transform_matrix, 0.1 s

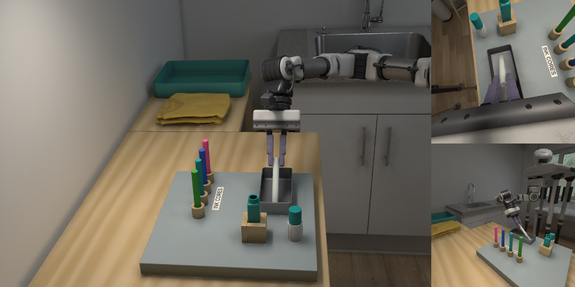R 647 266 115, -16 55 -82, 96 29 0, 15. Base. Camera 282 1298 727, 40 -79 -45, -90 -42 -6
matrix: -0.236 0.958 -0.165 0.647 0.782 0.288 0.552 0.266 0.576 0.001 -0.817 0.115; gripper: 0.015
base: 0.000 0.000 0.000

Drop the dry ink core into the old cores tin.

matrix: -0.236 0.957 -0.165 0.651 0.784 0.288 0.549 0.253 0.574 0.000 -0.819 0.094; gripper: 0.013
